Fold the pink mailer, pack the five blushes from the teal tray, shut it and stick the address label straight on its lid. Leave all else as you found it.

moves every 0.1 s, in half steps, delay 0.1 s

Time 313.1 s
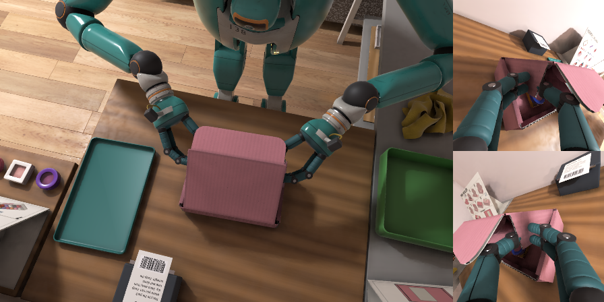C566 R479675324543536417416549477005t500486647i512507645m488509646e399664423 L530673313429536439430452553005t500515647i512494646m488493646e638661384

hold
hold
R500500500500500500500e500500500
Re500500500
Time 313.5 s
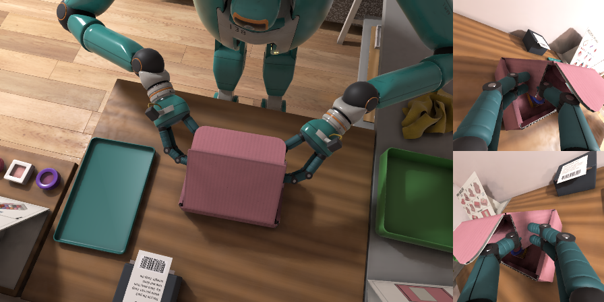C566 R479675324541537417414547479004t500487647i512507646m488509646e400665422 L530673313429536440430451553005t500515647i512494646m488493646e638660383

Re497496503 Lt500469482i500512495
Re494494506
Rt500526485i500491496m500485494e494494506 Lt500474486i500511496m500513495
Rt500512495i500496499m500494498e494494506 Lt500488495i500505498m500506498
Rt500499500i500501500m500501500e494494506 Lt500501500i500499500m500499500
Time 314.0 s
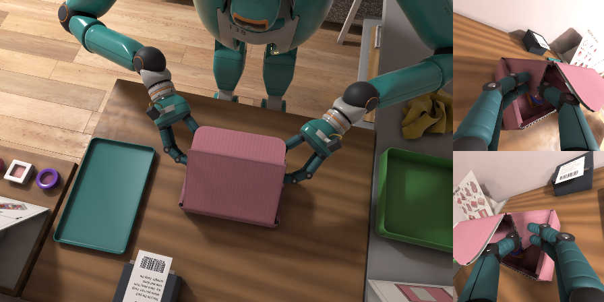C566 R479675324538539416413545481003t500487647i512506646m488509646e401665421 L530673313429536440430451553005t500516647i512494646m488493646e638660383

Rt500498500i500502500m500502500e496494506 Lt500502500i500498500m500498500
Rt500497499i500503500m500503500e496496506 Lt500503499i500497500m500497500
Rt500497499i500504500m500504500e497496503 Lt500503499i500496500m500496500
Rt500492499i500513500m500511500e499498503 Lt500507499i500487500m500489500
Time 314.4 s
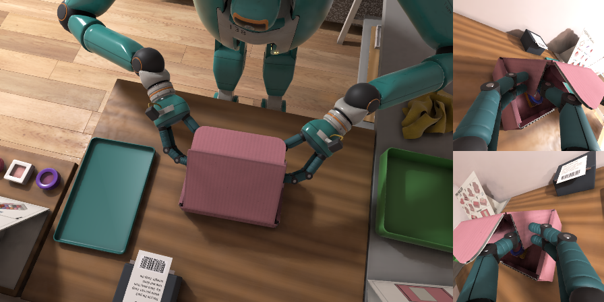C566 R479675324540538417414547479009t500484647i512509646m488512646e400665422 L530673313427535441433450554011t500519647i512491646m488490646e639659383

Rt500494499i500511500m500511500e498498501 Lt500504499i500489500m500489500
Rt500497499i500510500m500506500e500498500 Lt500501499i500490500m500493500
Ri500506500m500501500e500498500 Li500494500
Ri500504501e500498500 Lt500498499
